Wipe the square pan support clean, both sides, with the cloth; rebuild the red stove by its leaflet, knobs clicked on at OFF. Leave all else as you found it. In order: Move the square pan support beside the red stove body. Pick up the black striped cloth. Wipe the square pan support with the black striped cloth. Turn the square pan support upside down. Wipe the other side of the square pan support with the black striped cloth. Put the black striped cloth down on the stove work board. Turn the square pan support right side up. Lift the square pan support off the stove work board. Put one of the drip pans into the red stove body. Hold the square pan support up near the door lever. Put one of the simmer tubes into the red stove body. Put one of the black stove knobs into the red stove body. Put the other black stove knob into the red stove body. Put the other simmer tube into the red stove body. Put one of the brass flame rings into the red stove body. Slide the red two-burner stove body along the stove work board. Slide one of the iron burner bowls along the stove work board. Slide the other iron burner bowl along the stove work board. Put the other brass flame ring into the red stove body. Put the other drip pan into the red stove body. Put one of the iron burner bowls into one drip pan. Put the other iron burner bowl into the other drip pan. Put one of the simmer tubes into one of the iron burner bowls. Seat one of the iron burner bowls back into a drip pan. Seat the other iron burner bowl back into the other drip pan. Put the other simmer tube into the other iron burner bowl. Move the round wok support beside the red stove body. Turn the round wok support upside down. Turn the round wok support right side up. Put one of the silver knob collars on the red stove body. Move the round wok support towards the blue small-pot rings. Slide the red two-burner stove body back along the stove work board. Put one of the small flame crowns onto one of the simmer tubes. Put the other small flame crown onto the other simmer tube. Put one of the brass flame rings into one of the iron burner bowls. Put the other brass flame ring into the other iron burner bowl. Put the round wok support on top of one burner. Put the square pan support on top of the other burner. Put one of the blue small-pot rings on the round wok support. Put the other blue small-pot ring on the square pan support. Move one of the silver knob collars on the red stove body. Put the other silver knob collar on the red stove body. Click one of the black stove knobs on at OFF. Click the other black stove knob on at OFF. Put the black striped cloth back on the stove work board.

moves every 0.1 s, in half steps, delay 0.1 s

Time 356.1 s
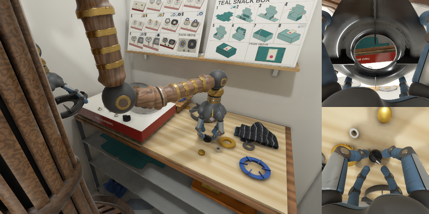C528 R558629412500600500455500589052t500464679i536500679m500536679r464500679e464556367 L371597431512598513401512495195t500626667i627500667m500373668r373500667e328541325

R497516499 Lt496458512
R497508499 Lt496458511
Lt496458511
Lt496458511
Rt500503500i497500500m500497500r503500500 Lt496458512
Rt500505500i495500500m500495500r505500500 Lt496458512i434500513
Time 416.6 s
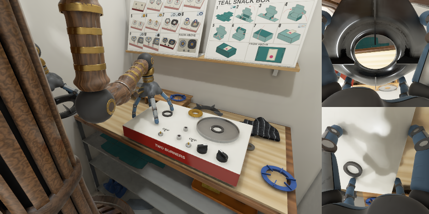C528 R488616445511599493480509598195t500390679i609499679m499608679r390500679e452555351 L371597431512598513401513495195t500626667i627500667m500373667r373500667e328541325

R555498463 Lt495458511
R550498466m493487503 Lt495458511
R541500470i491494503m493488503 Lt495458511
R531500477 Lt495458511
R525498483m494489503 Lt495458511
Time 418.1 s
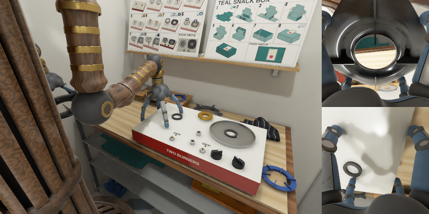C528 R500616438511599493480509598195t500390679i608498679m498607679r390500679e451555347 L371597431512598513401513495195t500626667i627500667m500373667r373500667e328541325

Ri494498502m497493502 Lt495458511
Lt495458511
Ri495499502m498494502 Lt495458511
Lt495458511
Ri496500502m499495502 Lt495458511
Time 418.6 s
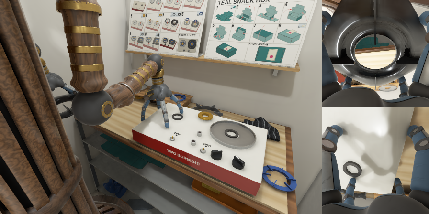C528 R500616437511599493480509598195t500390679i608498679m498607679r390500679e451555347 L371597431512598513401512495195t500626667i627500667m500373667r373500667e328541325

Lt495458511
Ri497500502m499496502 Lt495458511
Rm500496502 Lt495458511
R503500496 Lt495458511
Ri498500500m500497501 Lt495458511
R499498498 L497498495t495458511
R496496500i499500500m500498501 L495500491t495458511
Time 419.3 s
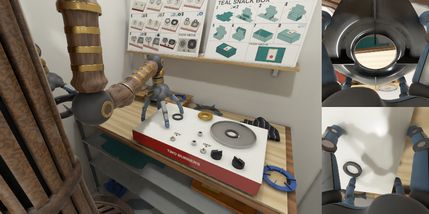C528 R500616437511599493481510598195t500390679i607499680m499608680r390500679e451555348 L371597431512598513401512495195t500626667i627500667m500373667r373500667e328541325

R493488504m500499500 L490504485t495458511
R491478505i502501499 L487506480t495458511
R488468506i503501499m501503499 L483510475t495458511
R481462512502500499500t500503500i500501499m501501499r503500501 L480512474t495458511
R472458524505500497500t500508500i493500500m501495499r509500501 L479512472t495458511
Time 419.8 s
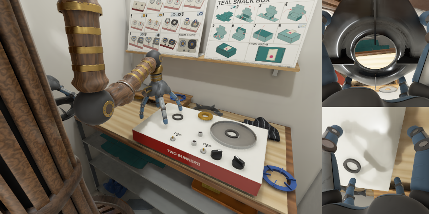C528 R498611439512599493481510598195t500390679i608500679m500607680r390500679e451555348 L368600426512598513401513495195t500626667i627500667m500373667r373500667e327538320

R461460533511498495500t500512500i489500500m500490499r512500500 L481510472t495458511
R447466550514496493500t500510499i490500499m500490499r511500499 L481510472t495458511
R436472560518498491500t500508499i490500499m500490499r510500499 L481512472t495458511
R428476566521498489500t500506500i490500500m500489500r511500500 L481512472t495458511
R427478569521496489500t500505500i488500500m500488500r512500500 L481510472t495458511
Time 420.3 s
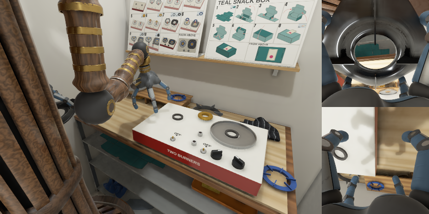C528 R485601452519598505480499598168t500406679i593500679m500593679r407500679e451555349 L363603419512598513401513495195t500626667i627500667m500373667r373500667e324532312

R432480569523496488500t500506500i488500500m500488500r512500500 L482510473t495458511
R439486565528496488500t500507500i489500500m500488500r512500500 L485508479t495458511
R449494558531496486500t500508500i495500500m500495500r505500500e491498482 L490504485t495458511
R460504550535496484500t500509500i495500500m500495500r505500500 L495502489t495458511
R474512542538494483500t500509500i496500500 Lt495458511
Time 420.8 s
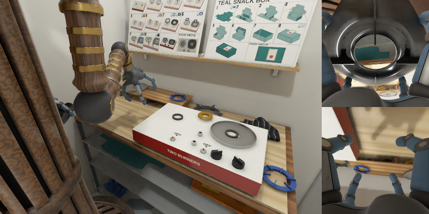C528 R469598471530591529475478594142t500417679i579500679m500578679r422500679e451555350 L359606414512598513401513495195t500626667i627500667m500373667r373500667e321526306

R481518537541494479500t500501500i493500500m500492500r508500500 Lt495458511
R487522536545496477500t500515499i472500496m500471496r528500496 Lt495458511
R489524535547496478500t500502500i500499500m500501500r499500500 Lt495458511
R489524535546494476500t500501500i507500501m500508501 Lt495458511
R489524535545494477500i514500501m500515501 Lt495458511
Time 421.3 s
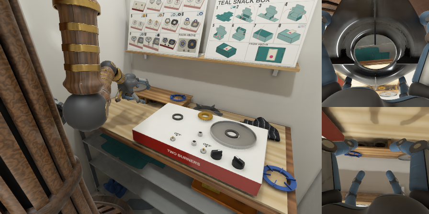C528 R464602483544566561465450579117t500428679i565500678m500565678r435500678e450553339 L359606413512598513401513495195t500626667i627500667m500373667r373500667e321526305

R488526533543494478500 Lt495458511
R488526533541494479500e519504515 Lt495458511
R490524532537494481500e526508529 Lt495458511
R492520529532496484500 Lt495458511
R495514521523496488500 Lt495458511
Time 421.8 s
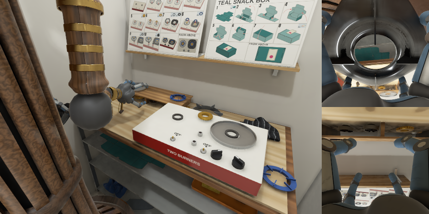C528 R461607493550530581450433555130t500425679i575500679m500575679r425500679e453554340 L359606413512598513401513495195t500626667i627500667m500373667r373500667e321526305

R497508511514498493500 Lt495458511
R500504504 Lt495458511
R500502500502500499500 Lt495458511
Lt495458511
Lt495458511
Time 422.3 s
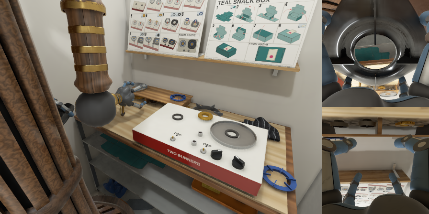C528 R460608496551519584446431548130t500425679i575500679m500575679r425500679e454555346 L359606413512598513401513495195t500626667i627500667m500373667r373500667e321526305

R502498499 Lt495458511
Lt495458511
Lt495458511
R501500502 L501496497t495458511
Lt495458511
Lt495458511
Lt495458511
R499498498 Lt495458511
R499498498502500504500t500505500i495500500m500495500r505500500 Lt495458511
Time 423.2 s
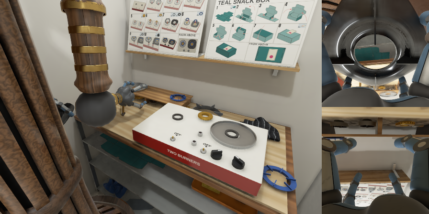C528 R460608496551519584446431548130t500425679i575500679m500575679r425500679e454555346 L359606413512598513401513495195t500626667i627500667m500373667r373500667e321526305

R504500498505502506500 Lt495458511
R506500499510504511500t500505500i495500500m500495500r505500500 Lt495458511
R510498497514508520500t500507499i490500499m500490499r510500499 Lt495458511
R512498496520512526500t500501500i498500500m500498500r502500500 Lt495458511
R515500494525514532500 Lt495458511
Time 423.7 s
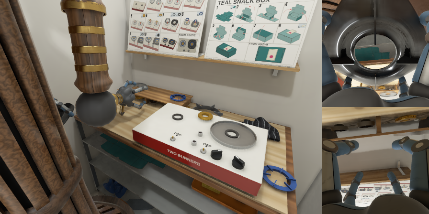C528 R462608496552518583457421544113t500433678i566500678m500566678r434500678e454555346 L359606413512598513401513495195t500626667i627500667m500373667r373500667e321526305

R516500496528514537500 Lt495458511
R518498495529516539500i502500500 Lt495458511
R518498495531516538500 Lt495458511
R518498495531516538500 Lt495458511
R520500494529516539500 Lt495458511
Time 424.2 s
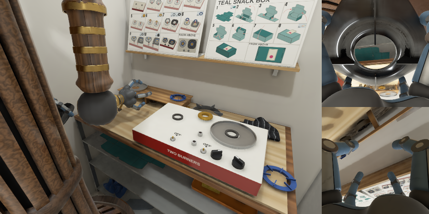C528 R466608495558515580494403522117t500431679i568500679m500568679r432500679e454555348 L359606413512598513401513495195t500626667i627500667m500373667r373500667e321526305

R521502494529518539500 Lt495458511
R526506494530518536500 Lt495458511
R533510494532518533500 Lt495458511
R539514493534518532500 Lt495458511
R546520492534520532500 Lt495458511
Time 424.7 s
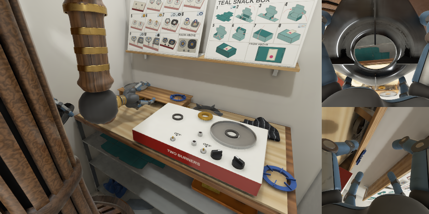C528 R474609493566513574529405491117t500431679i569500679m500568679r432500679e454556351 L359606413512598513401513495195t500626667i627500667m500373667r373500667e321526305

R549522491533520530500 Lt495458511
R549524491533520530500 Lt495458511r563499512
R546524494530518527500 Lt495458511
R541526497523516524500 Lt495458511
R534526501517512516500 Lt495458511
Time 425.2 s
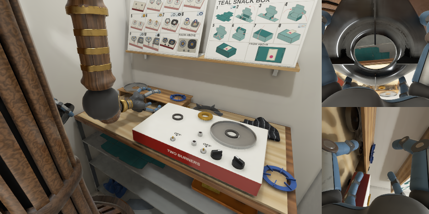C528 R487616491575511565548423458117t500431679i569500679m500568679r432500679e454556357 L359606413512598513401513495195t500626667i627500667m500373667r373500667e321526305

R524522503509506509500 Lt495458511
R515518503505502504500 Lt495458511
R508512503 Lt495458511
R504506503 Lt495458511
Lt495458511
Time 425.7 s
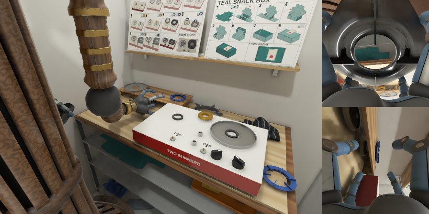C528 R492621492577511563551430450117t500431679i569500679m500568679r432500679e454557362 L359606413512598513401512495195t500626667i627500667m500373667r373500667e321526305

Lt495458511
Lt495458511
Lt495458511
Lt495458511
R499500498 Lt495458511
Lt495458511
R499500498 Lt495458511
Lt495458511
Lt495458511
Lt495458511
Lt495458511
R503500501 Lt495458511
R506500504 Lt495458511
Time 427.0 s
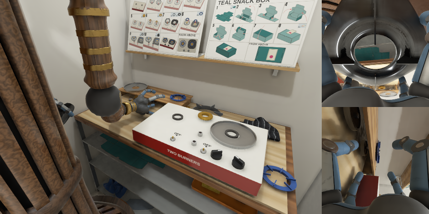C528 R492621492577512563551430450117t500431679i569500679m500568679r432500679e454557362 L359606413512598513401513495195t500626667i627500667m500373667r373500667e321526305

R513502507 Lt495458511
R517504511 Lt495458511
R523504518501502502500 Lt495458511
R524502521 Lt495458511
R525502519498500501500 Lt495458511
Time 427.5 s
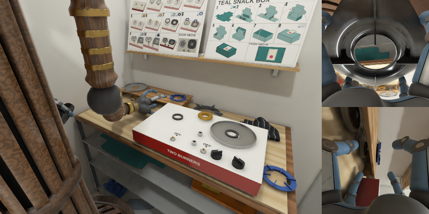C528 R496622495577512563551430450117t500431679i569500679m500568679r432500679e454557365 L359606413512598513401513495195t500626667i627500667m500373667r373500667e321526305

R524502517 Lt495458511
R524502517 Lt495458511
R522502516 Lt495458511
R521502514 Lt495458511
R521502514 Lt495458511
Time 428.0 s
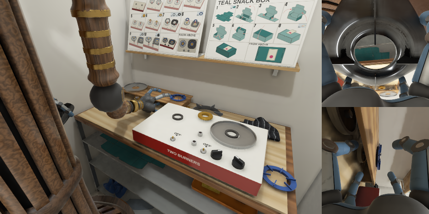C528 R502623500577513562552430450117t500432679i569500679m500568679r432500679e455557370 L359606413512598513401513495195t500626667i627500667m500373667r373500667e321526305

R521502514r499499500 Lt495458511
R521502514 Lt495458511
R521502514 Lt495458511
R521502514t500499500 Lt495458511
R520502512 Lt495458511
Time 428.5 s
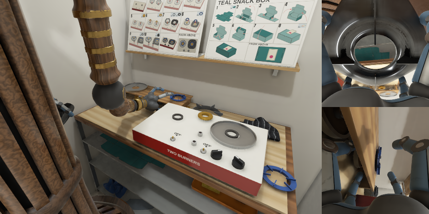C528 R507623505577513563552430451117t500432679i569500679m500568679r432501679e455556374 L359606413512598513401513495195t500626667i627500667m500373667r373500667e321526305

R520502512r498498500 Lt495458511
R520502512 Lt495458511
R516502510 Lt495458511
R513502507 Lt495458511
R509502504 Lt495458511
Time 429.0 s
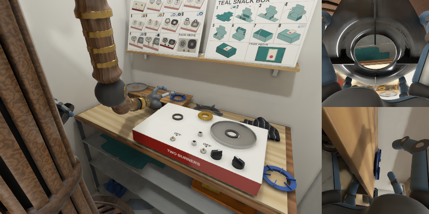C528 R512623508577514563552430451117t500431679i569500679m500568679r432500679e456556378 L359606413512598513401513495195t500626667i627500667m500373667r373500667e321526305

Lt495458511
Lt495458511
Lt495458511
Lt495458511
Rt500502500i498500500m500498500r501499500 Lt495458511
Rt500508500i492500500m500492500r507499500 Lt495458511
Rt500501500i498500500m500498500r501499500 Lt495458511
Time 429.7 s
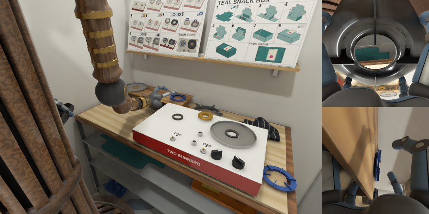C528 R512623509577514563552430451117t500432679i568500679m500568679r432500679e456556378 L359606413512598513401513495195t500626667i627500667m500373667r373500667e321526305

R504502498t500504499i493500499m500493499r507500499 Lt495458511
Rt500508499i489500499m500489499r512500499 Lt495458511
Rt500510498i487500498m500487498r514500498 Lt495458511
Rt500508499i489500498m500489498r512500498 Lt495458511
Rt500509499i491500499m500491499r512499498 Lt495458511
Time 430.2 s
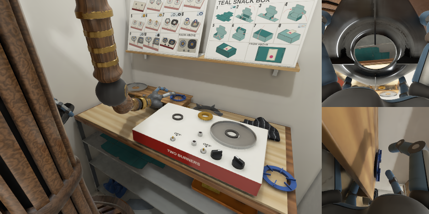C528 R513623509577513563552431451094t500441678i555500678m500555678r443501678e456556379 L359606413512598513401513495195t500626667i627500667m500373667r373500667e321526305

R499502498r507498499 Lt495458511
Rt500505500i498500501m500498501r503498501 Lt495458511
R501502497r500497501 Lt495458511
Rt500501500i502500501m500502501r499497501 Lt495458511
Ri503500501m500503501r498497501 Lt495458511
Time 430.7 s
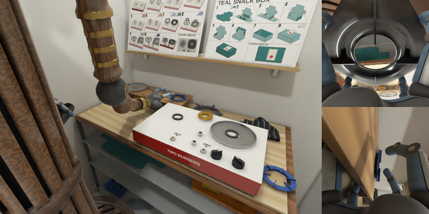C528 R513624509577513562552430451080t500448678i548500677m500547677r453503677e456556380 L359606413512598513401513495195t500626667i627500667m500373667r373500667e321526305

Rt500500501r497497501 Lt495458511
Ri503500501m500503501r496497501 Lt495458511
Lt495458511
Lt495458511
Rt500500499i501500500m500501500 Lt495458511
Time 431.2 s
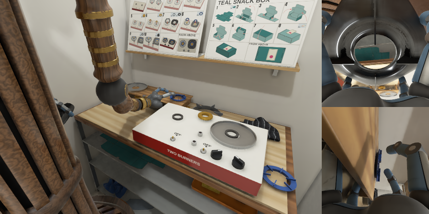C528 R513624509577513562551430451084t500447679i551500678m500551678r452503677e456556380 L359606413512598513401513495195t500626667i627500667m500373667r373500667e321526305

Ri501500500m500501500r496497501 Lt495458511
Rt500499500 Lt495458511
R498502496i501500500m500501500 Lt495458511
R495502494 Lt495458511
R490502489t500501500i499500500m500499500r498497501 Lt495458511
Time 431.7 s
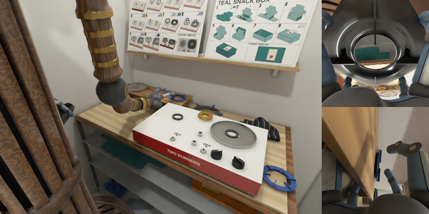C528 R513624509577513562551430451085t500447679i552500679m500552679r451503678e456556380 L359606413512598513401513495195t500626667i627500667m500373667r373500667e321526305

R486500487 Lt495458511
R483500484 Lt495458511
R482500482 Lt495458511
R479502481 Lt495458511
R479500481 Lt495458511
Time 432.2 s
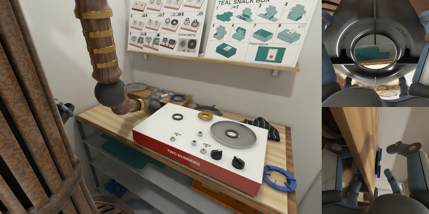C528 R510624506577513562551430450084t500447679i551500679m500551679r449502679e455556377 L359606413512598513401512495195t500626667i627500667m500373667r373500667e321526305

R479500481 Lt495458511
R479500481 Lt495458511
R479500481t500495500i505500500m500505500r494499500 Lt495458511
R479500481t500495500 Lt495458511
R479500481t500493500i506500500m500506500r494500500 Lt495458511
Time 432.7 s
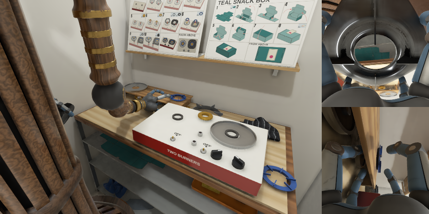C528 R504624502577513562552430450085t500447679i552500679m500552679r448500679e455557372 L359606413512598513401512495195t500626667i627500667m500373667r373500667e321526305

R486500487 Lt495458511
Rt500495500 Lt495458511
Lt495458511
R500500500500500500500 Lt495458511
Lt495458511
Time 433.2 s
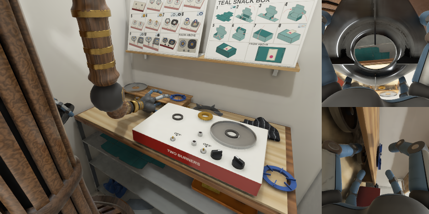C528 R502623500577513562552430450096t500442679i558500679m500558679r442500679e455557370 L359606413512598513401513495195t500626667i627500667m500373667r373500667e321526305

Lt495458511
Lt495458511
Rt500499500 Lt495458511
Rt500495500i504500500m500505500r496500500 Lt495458511
R503498501495500503500t500489500i509500500m500509500r491500500 Lt495458511
R505496504491500509500t500488500 Lt495458511
R505496506488502513500t500491499 Lt495458511
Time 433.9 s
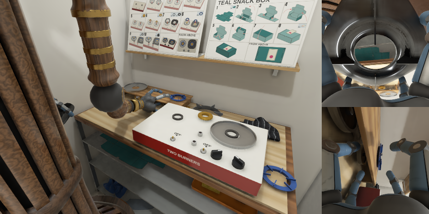C528 R502623500577517562554431452110t500434679i563500679m500563679r437500679e455557369 L359606413512598513401513495195t500626667i627500667m500373667r373500667e321526305

R506496508488502513500t500499500 Lt495458511
R505498506491500509500t500504500 Lt495458511
Lt495458511m501567512
R501500502 Lt495458511
R504500503 Lt495458511
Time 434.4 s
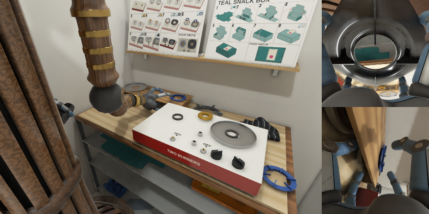C528 R504624502576527560559432457114t500432679i567500679m500566679r434500679e455557368 L359606413512598513401512495195t500626667i627500667m500373667r373500667e321526305

R507498505 Lt495458511
R510498506 Lt495458511
R513498509 Lt495458511
R516500510 Lt495458511
R516500510 Lt495458511
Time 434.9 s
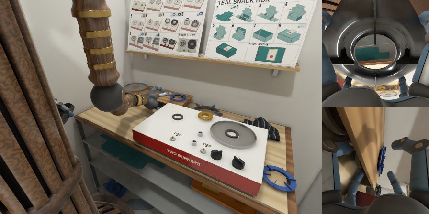C528 R506624504576527560559432456114t500433679i567500679m500566679r434500679e455557370 L359606413512598513401512495195t500626667i627500667m500373667r373500667e321526305

R516500510 Lt495458511
R517498511 Lt495458511
R515498512 Lt495458511
R513498509 Lt495458511
R510500506 Lt495458511
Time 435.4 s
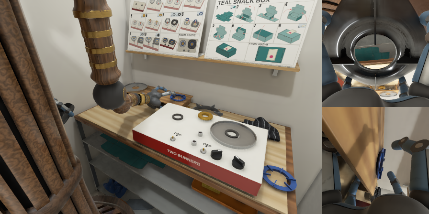C528 R511624508576527560559432456114t500433679i567500679m500566679r434500679e455556373 L359606413512598513401512495195t500626667i627500667m500373667r373500667e321526305

R506498504 Lt495458511
R505498502 Lt495458511
Lt495458511
Lt495458511
Lt495458511
Lt495458511
Rt500503500i497500500m500497500r503500500 Lt495458511
Rt500505500i495500500m500495500r505500500 Lt495458511
Rt500505500 Lt495458511
